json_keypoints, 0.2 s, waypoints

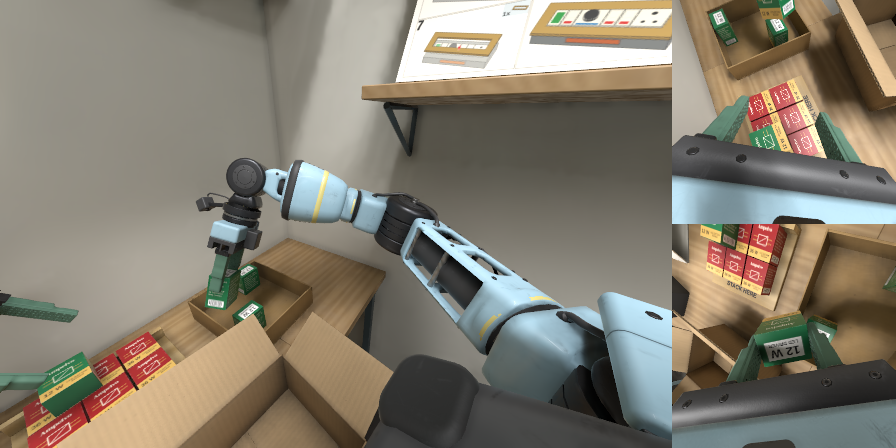R 585 -189 175, 0 44 -90, 64 -69 -34, 53. L 621 40 183, -13 -67 -73, -89 41 -22, 84. Base. Camera 181 -69 473, 59 -68 -44, -75 -66 0
{"right": {"points": [584.5, -242.6, 282.8, 561.6, -164.1, 187.6, 608.3, -214.9, 162.7]}, "left": {"points": [636.5, 120.0, 270.4, 575.1, 60.9, 171.2, 667.0, 18.4, 193.9]}, "base": [0.0, 0.0, 0.000]}

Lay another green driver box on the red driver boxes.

{"right": {"points": [588.5, -224.1, 285.3, 558.1, -142.0, 197.0, 605.1, -178.9, 170.6]}, "left": {"points": [636.5, 122.8, 275.4, 570.9, 62.9, 179.5, 656.2, 11.8, 209.2]}, "base": [-0.1, 0.2, 0.000]}
